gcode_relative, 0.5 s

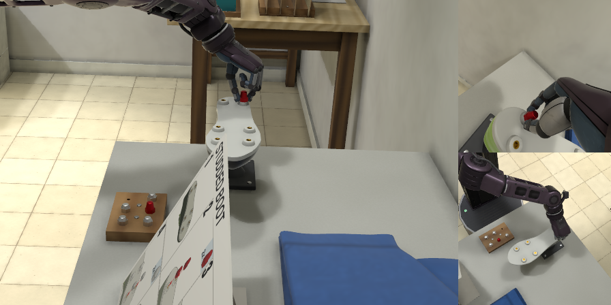R 633 43 966, 0 0 -100, 100 0 0, 3, tips 11 27 105, 16 49 106, 6 37 59, -8 35 53, -18 34 47. Base. Camera 583 -1344 1499, 2 90 -43, 100 0 4

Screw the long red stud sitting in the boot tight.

G91 G1 X0.0 Y0.0 Z0.0 A0.0 B0.0 C0.0 S9.7
M100 (thumb) -3.6 -18.9 4.9
M100 (index) -3.2 20.1 5.8
